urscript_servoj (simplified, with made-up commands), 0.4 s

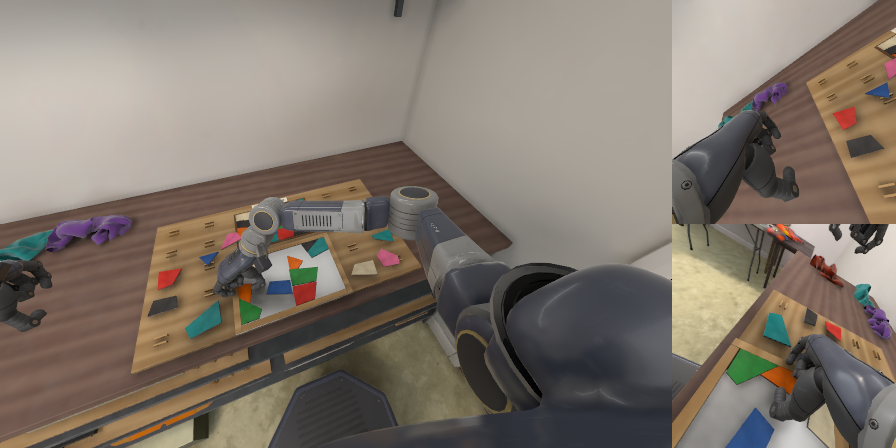R joints 11 70 -89 76 97 -56 -27, 412 115 861, -20 1 -98, 5 100 0, 24, tips 16 20 106, 16 74 108, 6 43 73, -10 41 65, -22 39 59. L joints 94 85 -77 110 73 -71 28, 433 418 1010, 0 0 -100, -98 -19 0, 31, tips 16 -15 107, 16 -78 108, 6 -44 74, -10 -40 66, -21 -39 59. Torso joints 557. Base. Camera 106 -24 1414, 61 -22 -76, -34 -94 0
right: servoj([0.1897, 1.2298, -1.5602, 1.3257, 1.6957, -0.9802, -0.4694])
right: rq_move(192)
right: set_thumb([0.016, 0.020, 0.106])
right: set_index([0.016, 0.074, 0.108])
right: set_middle([0.006, 0.043, 0.073])
right: set_ring([-0.010, 0.041, 0.065])
right: set_little([-0.022, 0.039, 0.059])
left: servoj([1.6337, 1.4773, -1.3389, 1.9201, 1.2673, -1.2419, 0.4822])
left: rq_move(174)
left: set_thumb([0.016, -0.015, 0.107])
left: set_index([0.016, -0.078, 0.108])
left: set_middle([0.006, -0.044, 0.074])
left: set_ring([-0.010, -0.040, 0.066])
left: set_little([-0.021, -0.039, 0.059])
set_torso([0.557])
set_base([0.000, 0.000, 0.0000])

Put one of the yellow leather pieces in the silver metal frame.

right: servoj([0.1944, 1.2454, -1.5283, 1.3290, 1.7250, -1.0245, -0.5282])
right: rq_move(173)
right: set_thumb([0.016, 0.013, 0.110])
right: set_index([0.016, 0.082, 0.113])
right: set_middle([0.006, 0.044, 0.073])
right: set_ring([-0.010, 0.040, 0.065])
left: rq_move(173)
left: set_thumb([0.015, -0.015, 0.107])
left: set_index([0.015, -0.078, 0.108])
set_base([0.000, 0.000, 0.0005])
